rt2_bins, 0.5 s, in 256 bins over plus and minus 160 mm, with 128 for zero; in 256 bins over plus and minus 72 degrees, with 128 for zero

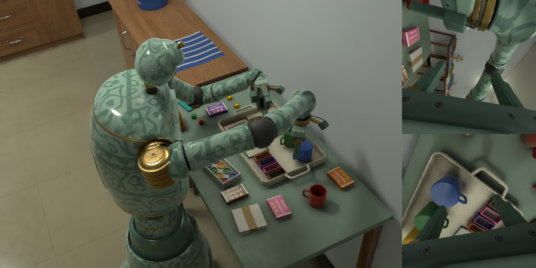R 578 6 911, 0 0 -100, -42 -91 0, 84. L 478 73 1046, 0 -100 1, -1 1 100, 84. Base. Camera 171 -1158 2110, 3 74 -67, 99 -13 -10

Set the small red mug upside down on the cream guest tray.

0 128 127 128 128 128 128 60 129 128 128 128 128 128 60 144 64 110
